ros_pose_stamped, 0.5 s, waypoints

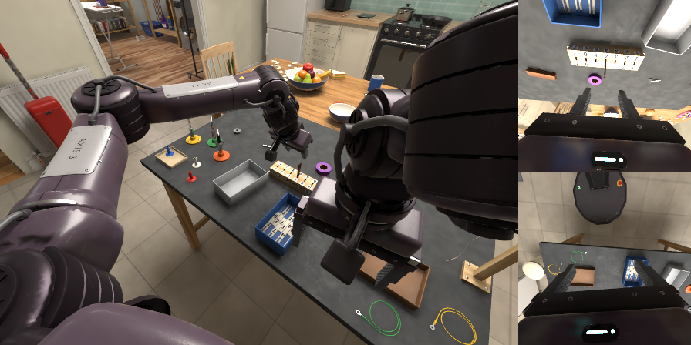R 307 18 321, 0 0 -100, 0 100 0, 110. L 662 217 189, 51 -9 -85, 17 99 0, 50. Camera 127 43 628, 62 36 -70, 50 -87 0
right_pose: {position: {x: 0.3070, y: 0.0184, z: 0.3206}, orientation: {x: 0.001, y: -1.000, z: 0.001, w: 0.001}}
right_gripper: {position: 0.1100}
left_pose: {position: {x: 0.6622, y: 0.2168, z: 0.1889}, orientation: {x: 0.081, y: 0.960, z: -0.024, w: 0.268}}
left_gripper: {position: 0.0503}

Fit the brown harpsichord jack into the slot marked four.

finished: true
